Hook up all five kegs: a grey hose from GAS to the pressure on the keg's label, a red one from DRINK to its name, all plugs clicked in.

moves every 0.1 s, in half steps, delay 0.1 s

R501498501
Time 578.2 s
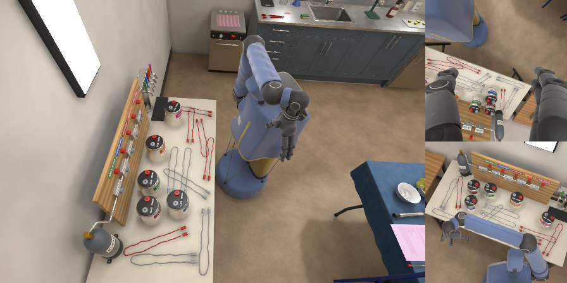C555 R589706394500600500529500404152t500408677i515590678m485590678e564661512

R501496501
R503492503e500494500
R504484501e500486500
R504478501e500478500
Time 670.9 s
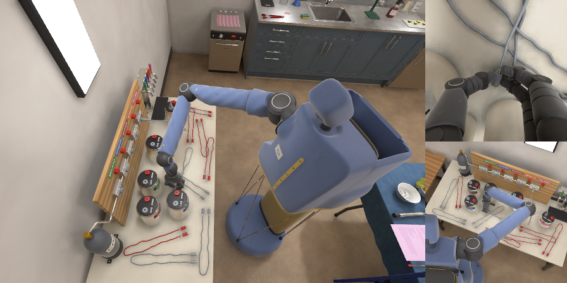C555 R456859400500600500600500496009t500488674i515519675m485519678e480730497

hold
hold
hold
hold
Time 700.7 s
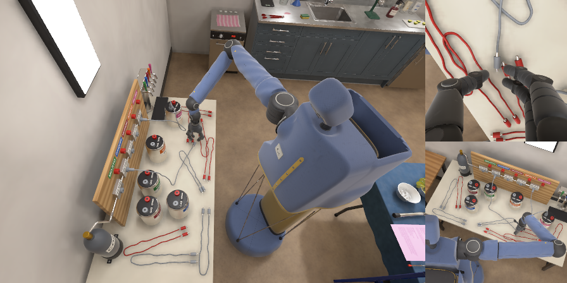C555 R487849497500600500409500542028t500474676i515524678m485524678e546697562

hold
hold
hold
R500498497
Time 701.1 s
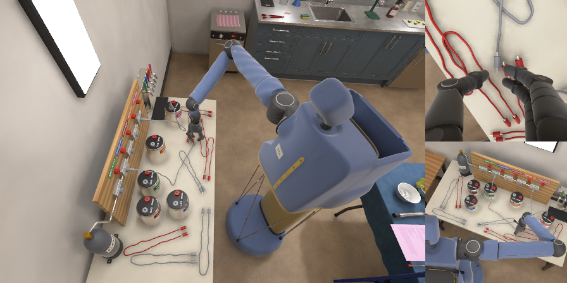C555 R487849497500600500409500542028t500474676i515524678m485524678e546697562

R497498497
hold
hold
hold
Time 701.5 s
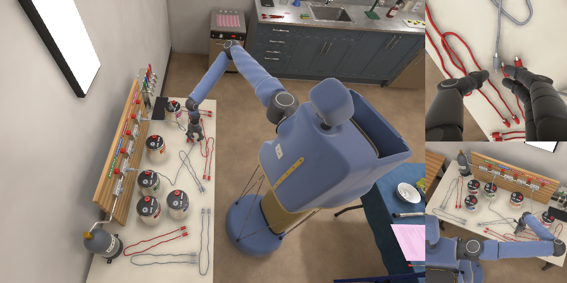C555 R487849497500600500409500542028t500474676i515524678m485524678e545697562

R495510477500496500500
R488522456500492500500
R481528446500490500500
R484526452500492500500
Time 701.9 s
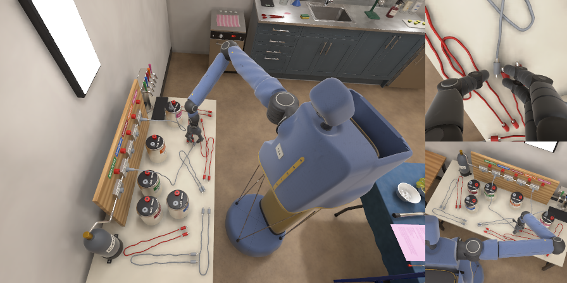C555 R485851492500600500408500539028t500474676i515524678m485524678e539698559

R492524469
R500522489
R504520499
R506516500
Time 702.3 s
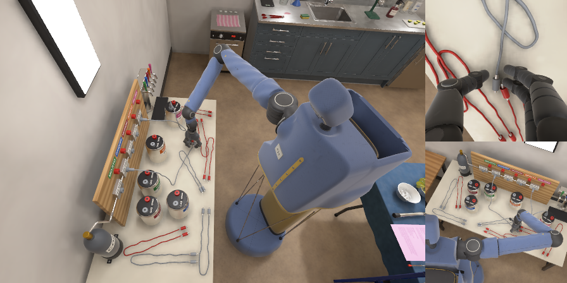C555 R483858486501600500407501536028t500474676i515524678m485524678e530701554

R508508500
R516500499
R521496499
R521496499
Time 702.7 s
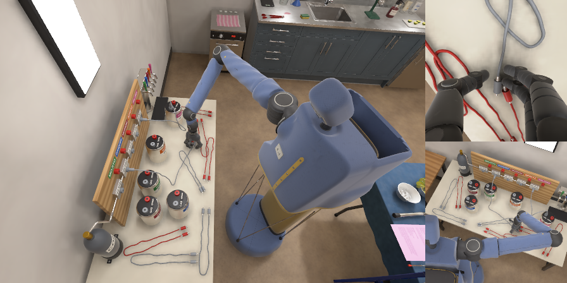C555 R484860486501600500407500536028t500474676i515524678m485524678e530702554

R517496506
R514498512
R514498514
R513498513
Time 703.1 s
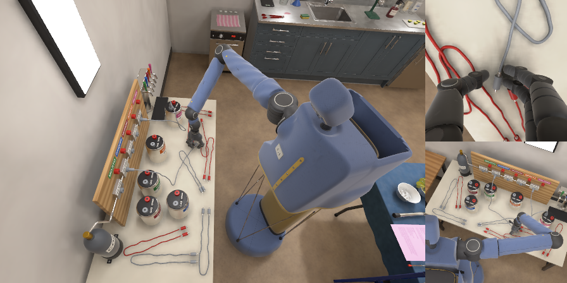C555 R488860487500600500407500536028t500474676i515524678m485524678e533702556

R508498509
hold
hold
hold
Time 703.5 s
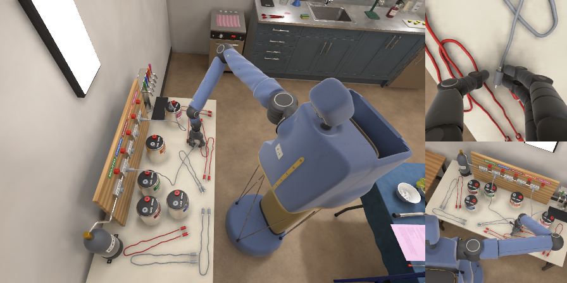C555 R489860489500600500407500536027t500474676i515524678m485524678e535701557

Rm500501500
hold
hold
R500496500500502500500
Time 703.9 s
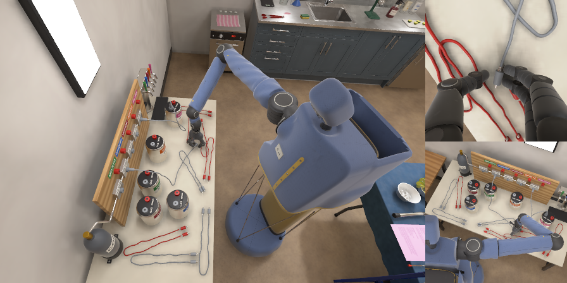C555 R489860489500600500407500536027t500474676i515524678m485524678e535701557

R496496499500514500500
R492494497500524500500m500501501
R494498497500518500500
R499500499
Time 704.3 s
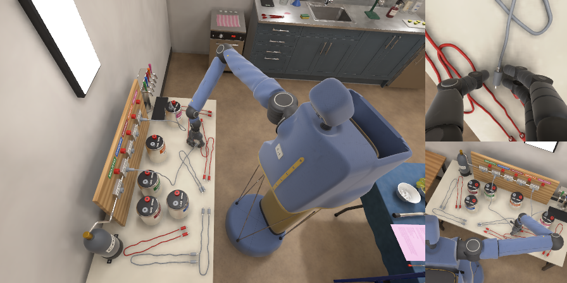C555 R488860489501600500410501544028t500474676i515524678m485524678e535701557

hold
hold
hold
hold
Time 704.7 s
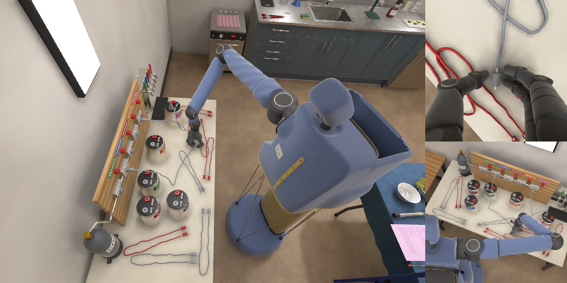C555 R488860489501600500412501547028t500474676i515524678m485524678e534701556

R501500499t500504500i500495500m500494499
hold
R503502500t500504500i500495500m500494500
R503502500t500504500i500495500m500495500
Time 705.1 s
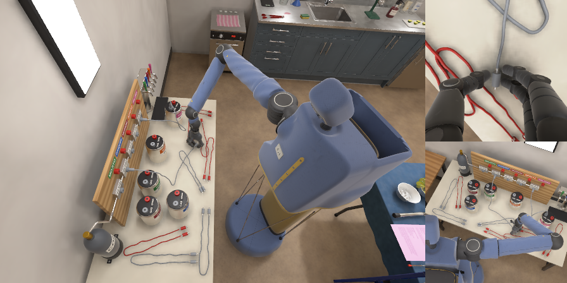C555 R487861489501600500412501547020t500478676i515520678m485520678e534702556

Rt500504500i500495500m500496500
Rt500504500i500495500m500495500
Rt500499500i500495500m500499500
Ri500495500m500500499
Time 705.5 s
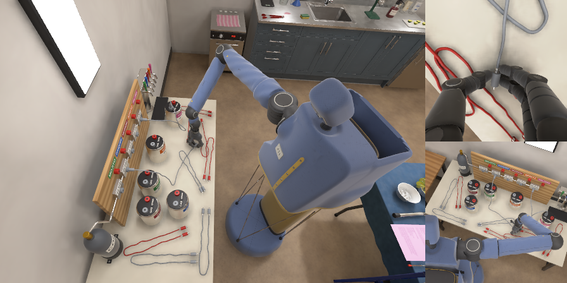C555 R487861489500600500412500547013t500481677i515515678m485517678e534702556

Rt500501500i500499500m500499500
Rt500511496i500495497m500492497
R504498499t500521492i500488495m500485495
Rt500526488i500481492m500479492
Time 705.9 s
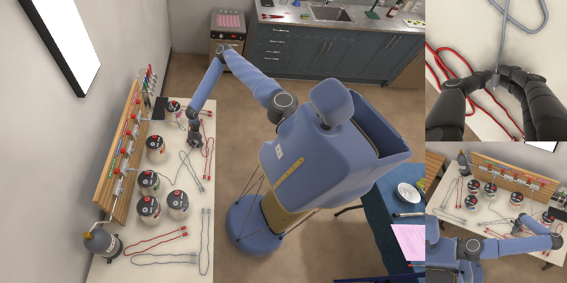C555 R487861489500600500412500547011t500482676i515513678m485517678e534702556

R503494497i500481492m500480492
R503490497
R501480499m500479491
R501468499
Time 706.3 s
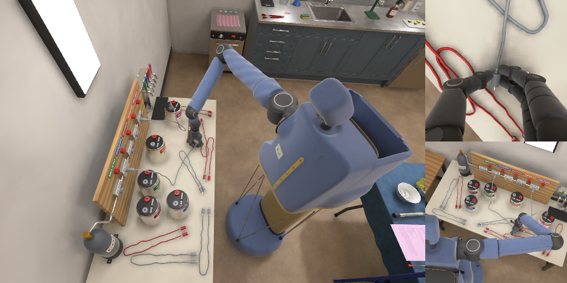C555 R488860489501600500412501547009t500483676i515513678m485517678e534702556

R501454499
R501444499
R503460500
hold
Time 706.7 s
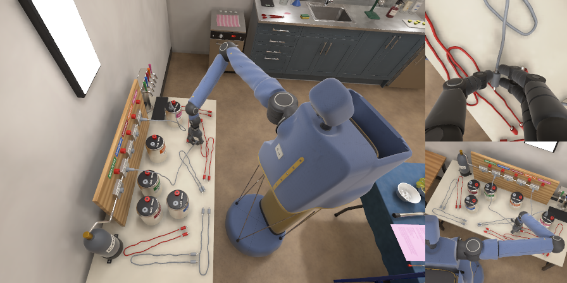C555 R488851489500600500412500547009t500483676i515513678m485517678e539699559

hold
R501498499
R503494497
R500476492499498501500
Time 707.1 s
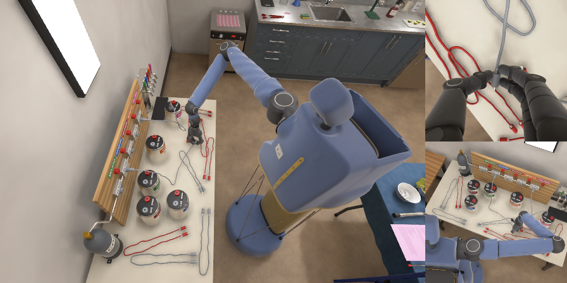C555 R487850489501600500412501547009t500483676i515513678m485517678e540699559

R495456483497494500500
R486440469496490501500
R478434452493488501500
R470432432493486501500
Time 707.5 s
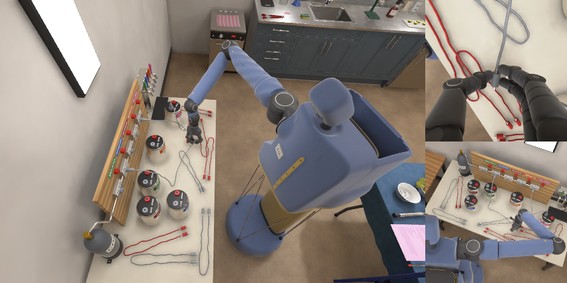C555 R485841484500600497409501542009t500483676i515513678m485517678e542698560

R462432420491486503500
R459436409490488504500
R458442405487488507500
R459446400486490508500
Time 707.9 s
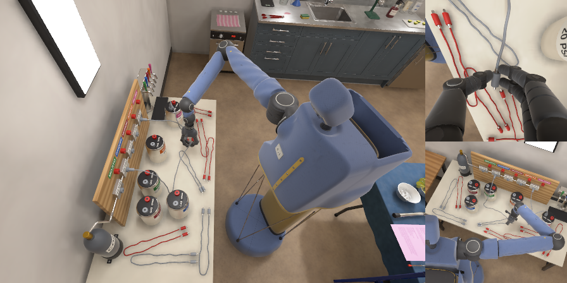C555 R477827467498599490406501533009t500483676i515513678m485517678e536697557

R459450400483492508500
R461456399481492510500
R461460396479492512500
R461464396477496514500e475498485
